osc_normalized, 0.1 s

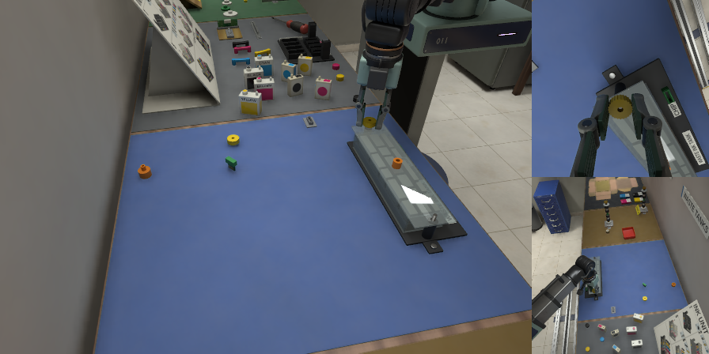R 496 -422 63, 0 0 -100, 48 88 0, 25. Base. Camera 1093 -734 480, -74 11 -66, 17 98 -2

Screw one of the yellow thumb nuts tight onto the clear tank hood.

[0.001, 0.002, -0.001, 0.001, 0.000, 0.306, 0.15, 0.000, 0.000, 0.000]
